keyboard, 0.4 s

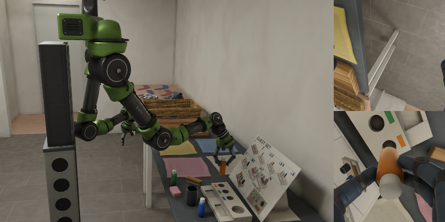R 310 661 1351, 0 100 0, -98 0 21, 23, tips 0 -21 145, 12 18 147, -12 19 147. L -194 684 1700, 22 88 42, -92 33 -21, 126, tips 0 75 145, 12 -74 147, -12 -74 147. Base. Camera 1632, 1 28 96, 100 -3 0

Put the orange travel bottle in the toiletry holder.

R> d1 f38 w2 x15
